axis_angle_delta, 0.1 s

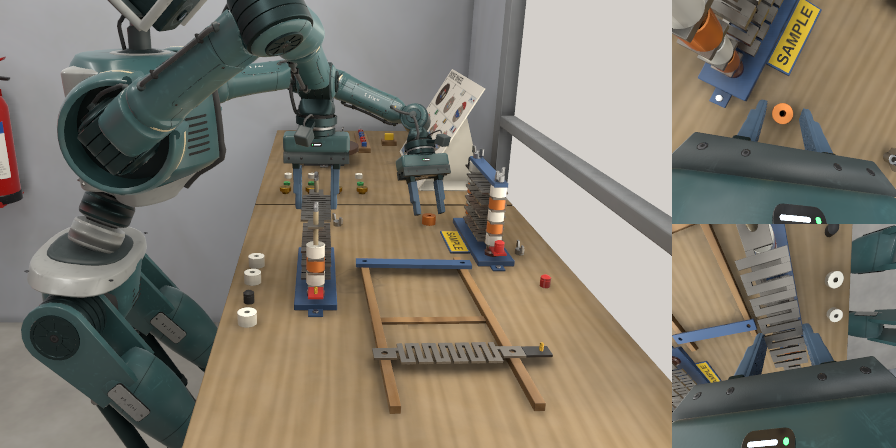R 333 -75 139, 0 -1 -100, -100 1 0, 50. L 583 202 34, 12 -48 -87, -97 -26 1, 46. Base. Camera 338 -1173 490, 3 94 -34, 100 -2 1

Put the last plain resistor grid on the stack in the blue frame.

right position: 0.0 0.0 -2.1; rotation: -0.90 -0.38 -0.20 0.1; gripper: 4.0
left position: 0.0 0.0 -1.4; rotation: 0.02 0.00 1.00 0.5; gripper: 0.6
base: 0.0 0.0 0.0
